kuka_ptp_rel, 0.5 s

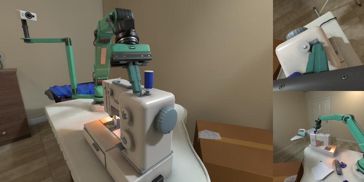R joints -27 32 62 57 0, 581 301 1058, 44 23 -87, 46 -89 0, 0. Camera 930 329 1148, -96 -8 -27, -8 100 0

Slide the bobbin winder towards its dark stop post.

PTP_REL {A1 -0.14, A2 1.00, A3 -1.55, A4 0.54, A5 0.12}
GRIP(0.2)
